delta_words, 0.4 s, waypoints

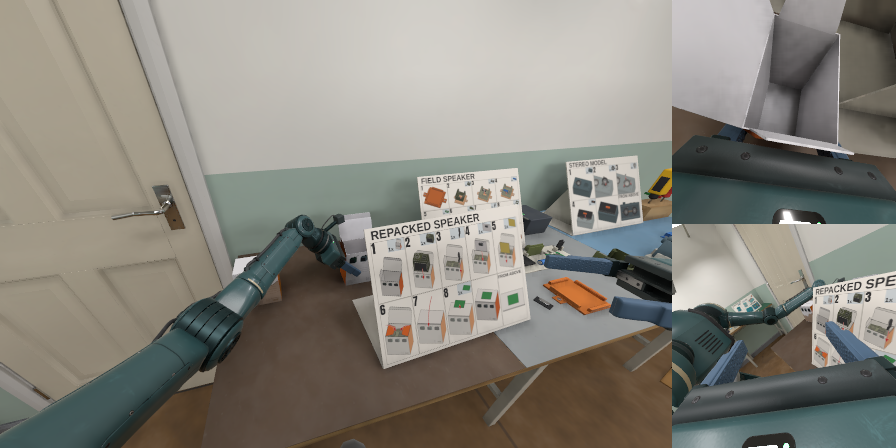R 321 211 210, -96 7 27, 28 27 92, 110. L 48 457 531, 69 71 17, 25 -1 -97, 74. Base. Camera 514, 0 51 86, 100 0 0

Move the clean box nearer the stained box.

R right 0 L right 0 tipaway 0 close 3
